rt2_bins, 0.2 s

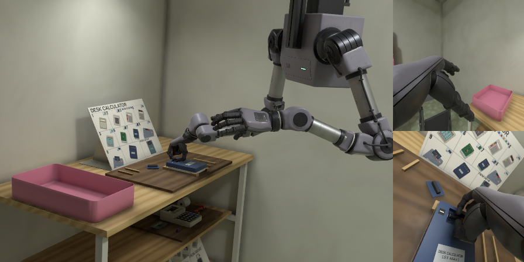R 413 -410 826, 1 0 -100, 57 -82 0, 3, tips 15 32 109, 22 58 110, 5 44 65, -12 43 57, -28 39 52. L 436 250 1125, 61 -53 -59, -79 -33 -52, 96, tips 15 12 123, 26 -105 124, 5 -106 125, -16 -106 122, -40 -102 103. Base. Camera 955 1629 1433, -29 -93 -21, -96 28 7

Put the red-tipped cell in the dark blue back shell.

0 128 128 128 128 128 128 244 129 129 128 128 128 128 128 128 131 128 127 130 129 127 130 128 128 128 128 128 128 0 128 128 128 128 128 128 128 128 128 128 128 128 128 128 128 128 128 128
